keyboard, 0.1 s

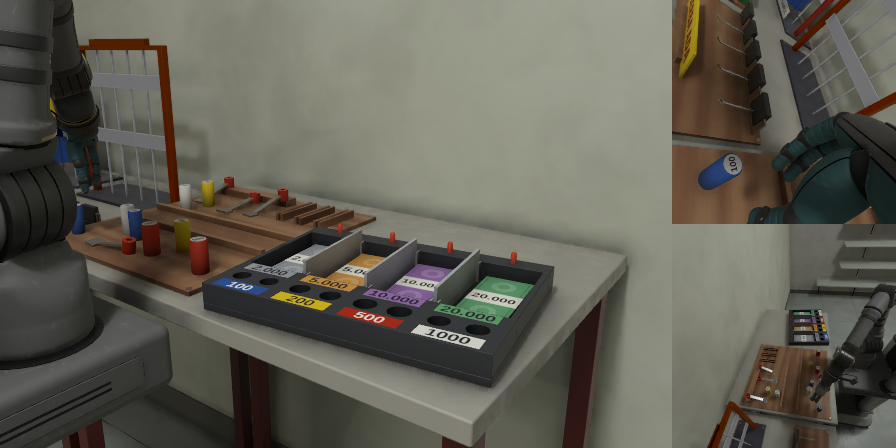R -425 232 1020, 2 100 0, -18 0 98, 33, tips 12 16 105, 18 62 105, 3 62 105. Base. Camera 324, 0 29 96, 100 1 0

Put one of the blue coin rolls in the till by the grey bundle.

> a6 f7 w1 q1
